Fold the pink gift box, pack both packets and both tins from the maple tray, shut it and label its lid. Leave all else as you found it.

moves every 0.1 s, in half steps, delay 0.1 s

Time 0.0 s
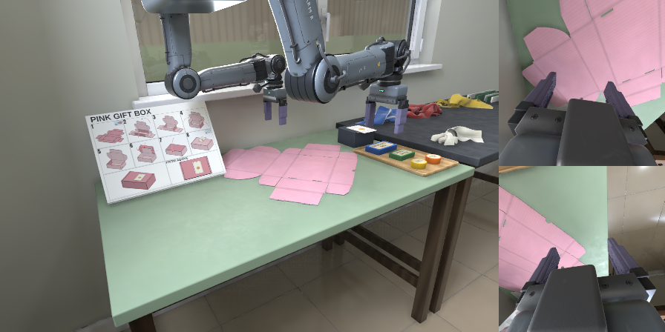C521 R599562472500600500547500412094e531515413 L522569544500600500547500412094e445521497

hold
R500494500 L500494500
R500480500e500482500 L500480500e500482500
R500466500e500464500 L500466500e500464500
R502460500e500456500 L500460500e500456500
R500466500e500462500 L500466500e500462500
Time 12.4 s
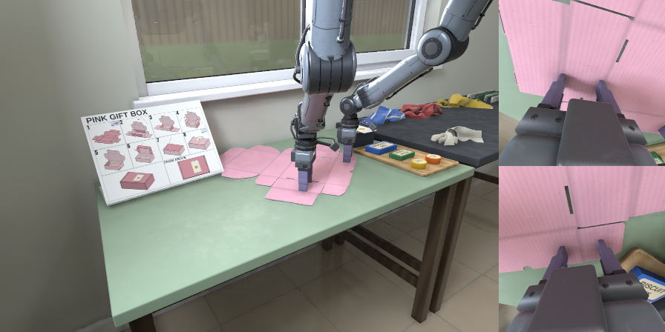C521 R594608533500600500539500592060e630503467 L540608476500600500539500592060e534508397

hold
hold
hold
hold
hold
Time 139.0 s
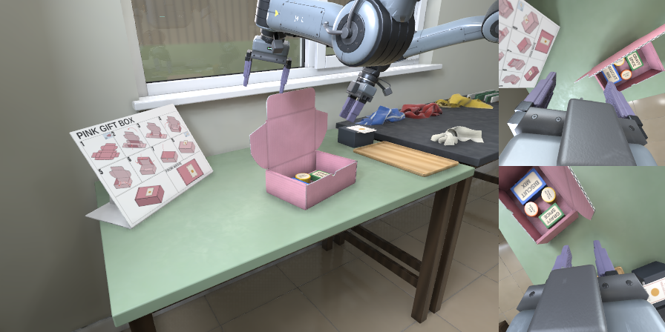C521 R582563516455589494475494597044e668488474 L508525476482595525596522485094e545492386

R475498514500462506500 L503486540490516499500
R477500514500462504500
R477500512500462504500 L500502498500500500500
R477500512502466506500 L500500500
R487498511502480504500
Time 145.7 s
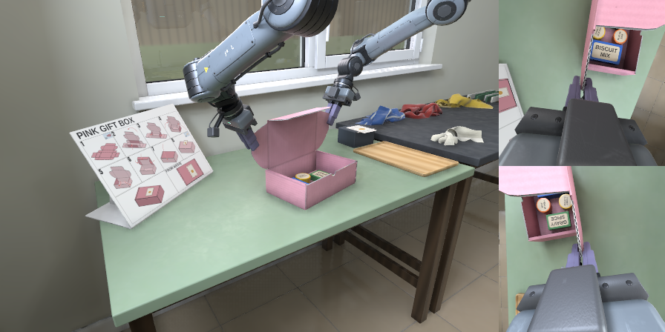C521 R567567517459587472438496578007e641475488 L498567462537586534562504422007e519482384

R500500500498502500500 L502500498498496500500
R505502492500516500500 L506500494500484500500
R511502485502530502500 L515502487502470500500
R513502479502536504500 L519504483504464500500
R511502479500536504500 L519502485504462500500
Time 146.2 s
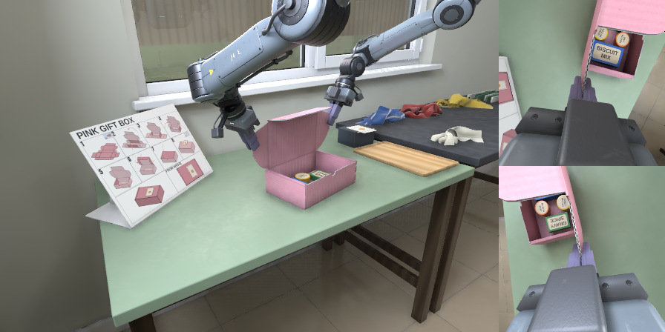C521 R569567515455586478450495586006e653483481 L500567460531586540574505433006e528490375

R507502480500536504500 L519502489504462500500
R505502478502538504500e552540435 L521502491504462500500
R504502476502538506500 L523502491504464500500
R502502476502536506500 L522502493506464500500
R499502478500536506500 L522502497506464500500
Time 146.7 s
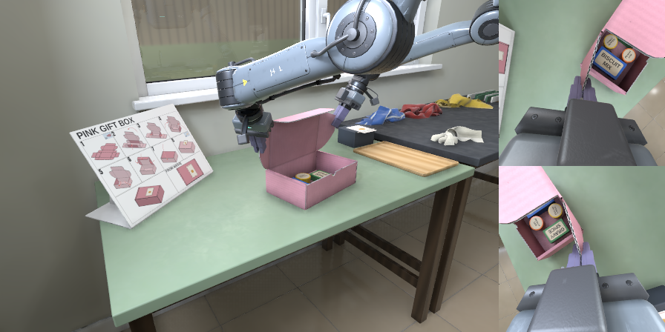C521 R572567510447585496483493598006e667493465 L505567456515585551593507463006e546498361

R498502476500536504500 L524502498506464498500
R496502476502536504500 L524502498506464498500
R496504476502538506500 L524504500504464500500
R495504478500538506500 L524504500504462500500
R493504478500536506500 L524504502506462498500
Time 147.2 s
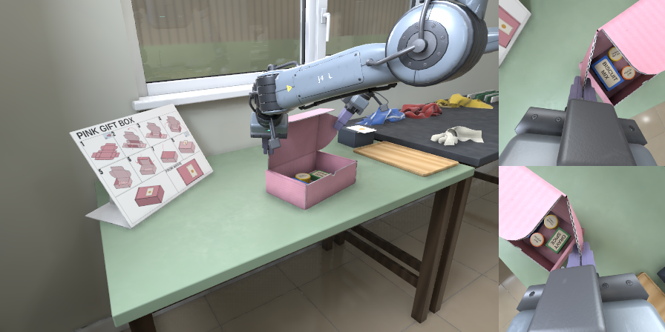C521 R572568504445582516518493598006e673497449 L510568455496582557600507497006e563500353

R491504479502536506500 L522504503506464498500
R491504479502536506500 L522504503506464500500
R489504479500536506500 L522504505504464500500
R489504479500536504500 L522504507504464498500
R487504481500536504500 L522504507506464498500e549492517
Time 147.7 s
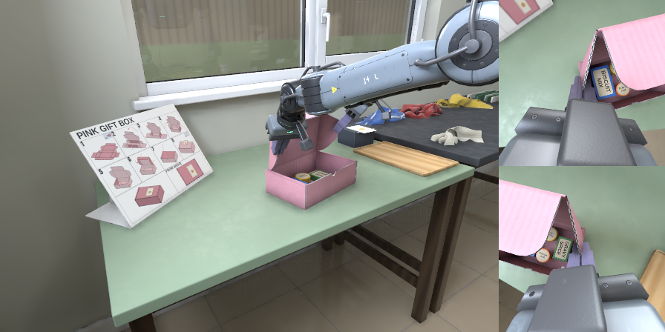C521 R570569499449579534551496586006e672499435 L516569455477580556595505532006e576499351

R487504481500536506500 L521504509506464498500e545492521
R485504483500536506500 L521504509504464498500e523496516
R483504483500536506500 L519504511504464498500e513496517
R483504483500536506500 L517504511506464496500e505498520
R485506485500534506500 L517506511508466499500e493502514
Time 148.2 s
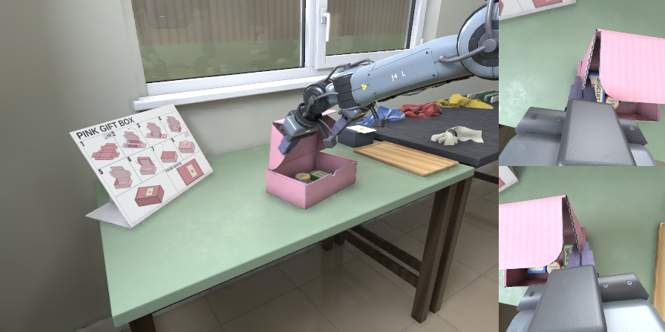C521 R568569495458577548575500566006e666500428 L521569457462577550580501560006e582498354

R495516484511520513500 L516516501515482509500e485504487
R507526482523504520500 L515526489523498520500e490502465
R517534479529498522500 L517534479526502524500e496500466
R515536483531498522500 L515536483528502524500e499500482
R509534487531498522500 L513534489528502524500e496502500
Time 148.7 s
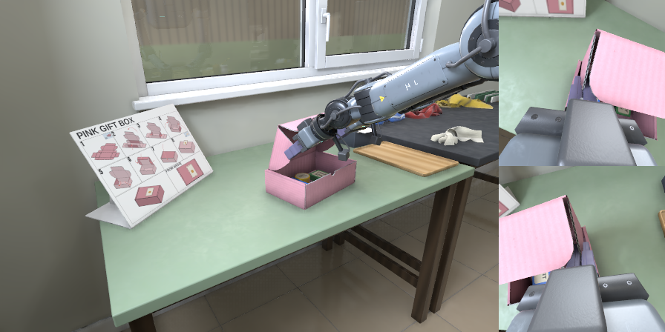C521 R569574490454560566584504554006e664500421 L525574455445560558571496571006e581498349

R507534488529498522500 L511534489528500524500
R505536490528500524500 L509536491528500524500
R505532492527500522500 L506534494527502522500
R500520494517498513500 L504520496515502513500
L502508500
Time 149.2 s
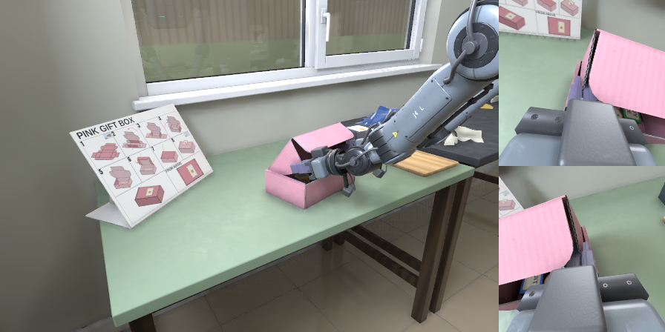C521 R571583487444530577582507557006e653500421 L527583452436529571573493569006e578499358

hold
hold
L500502502500500498526
hold
L500502500498500500500
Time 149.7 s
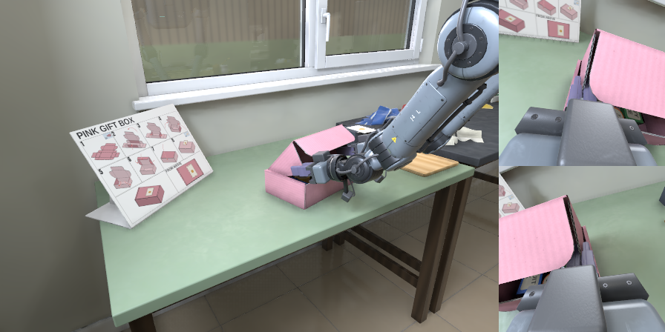C521 R571583487444529577582507557006e652500421 L527583452436529571572492569006e578499359

hold
hold
L500500502
hold
hold
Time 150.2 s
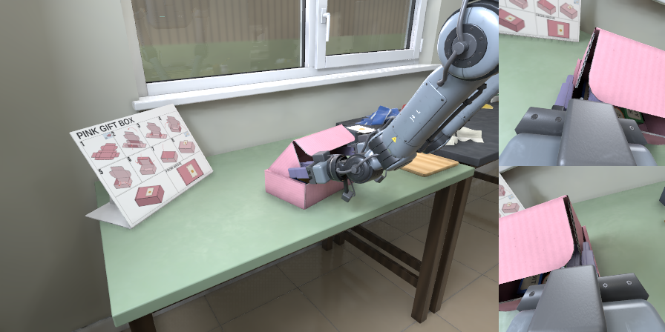C521 R571583487444529577582507557006e652500421 L528583452436529571572493569032e578499359

L502498496
L516492477500502502500
L531488454
L540486443500504504500
L538482444
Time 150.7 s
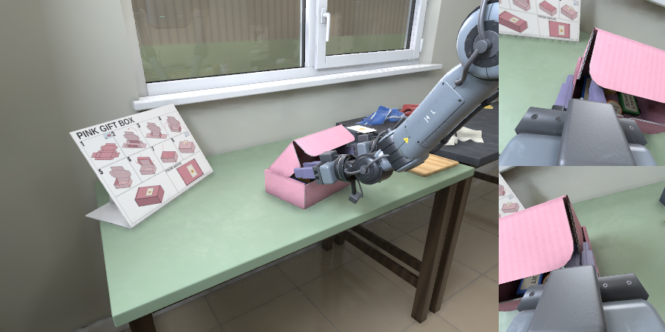C521 R571583487444529577582507557006e652500421 L532581446436529571573494568032e581498352

L524472447494502498500
L509466453487500489488
L494462474481502485500
L480462495475504482500
L474460504471504480500
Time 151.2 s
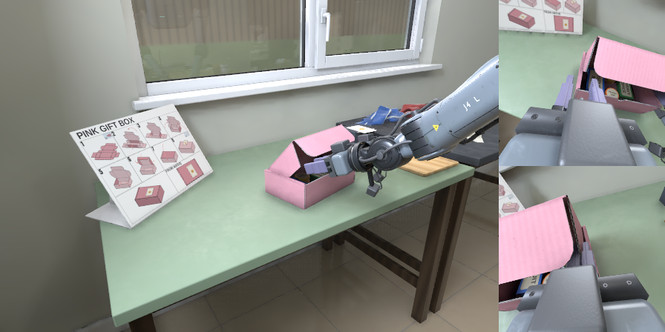C521 R571583487444529577582507557006e652500421 L536573435441542569575496567032e586494332

L474460506469504480500
L476462504469506480500
L473462508469506478500
L472460522471504478500
L473456542471502478500
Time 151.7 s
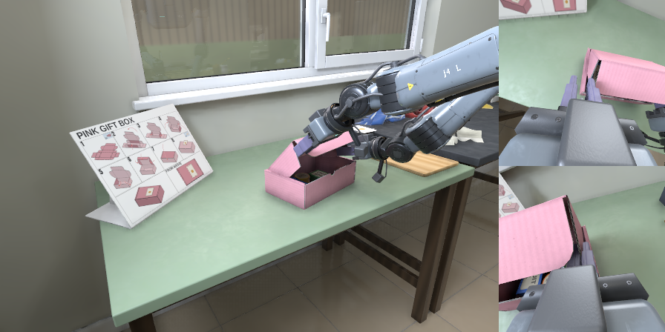C521 R571583487444529577582507557006e652500421 L528561438457572554577500563020e581495329

L472454560471500478500
L477460575473500480500
L496486584479500483500
L516514583485500487500
L527530570489500491500
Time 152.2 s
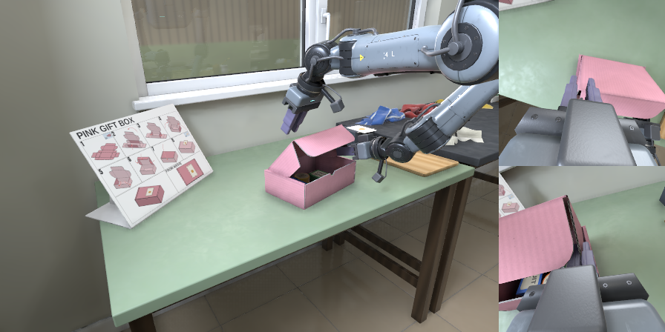C521 R571583487444529577582507557006e652500421 L525555458470588537578500563020e572500357

L529536550490500493500
L527536516
R500500500500502500526 L525530490
L517520483
hold
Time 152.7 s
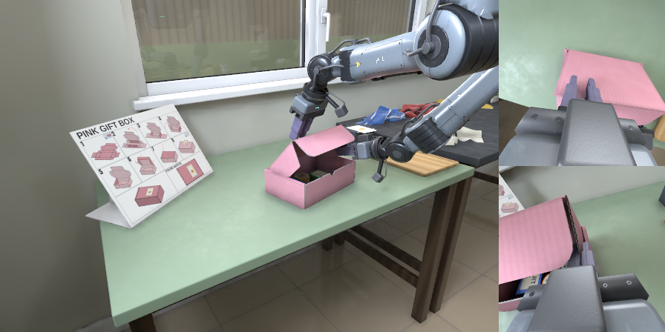C521 R571583487444529578582507557006e652500421 L531562463473590533578500563020e573499363

R498500500500500500500
hold
R500500500
hold
R502500500
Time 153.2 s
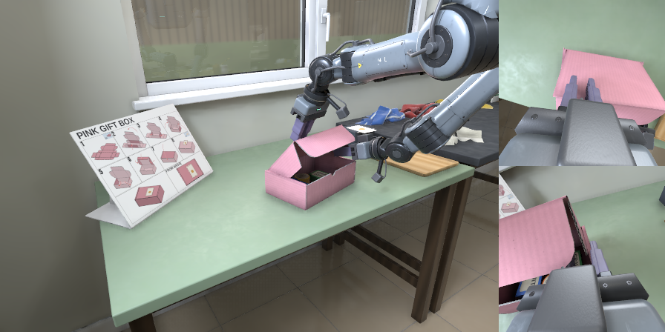C521 R570583487444529578582507557032e652500421 L531563463473590533578500563020e573499363

R504498496
R520492477502498500500
R537488458502496498500
R546486449502496498500
R543482451504498500500
